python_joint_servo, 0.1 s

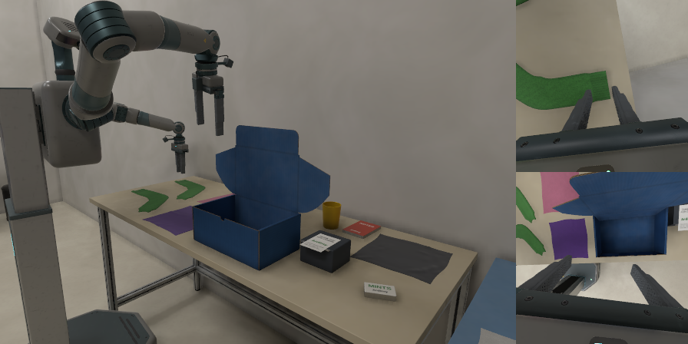R joints 23 116 -8 123 125 -80 30, 378 -462 421, 12 17 -98, -7 -98 -18, 128. L joints 82 47 -99 75 89 -74 30, 684 409 69, 0 0 -100, -4 100 0, 43. Torso joints 756. Base. Camera -204 -1446 528, 61 76 -23, 78 -62 0
right.servo_j([0.400, 2.031, -0.134, 2.143, 2.185, -1.397, 0.522])
right.gripper.move(0.128)
left.servo_j([1.427, 0.828, -1.721, 1.303, 1.546, -1.297, 0.521])
left.gripper.move(0.043)
torso.move(0.756)
base.move(0.000, 0.000, 0.000)

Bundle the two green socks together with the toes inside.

right.servo_j([0.497, 2.004, -0.203, 2.142, 2.206, -1.395, 0.515])
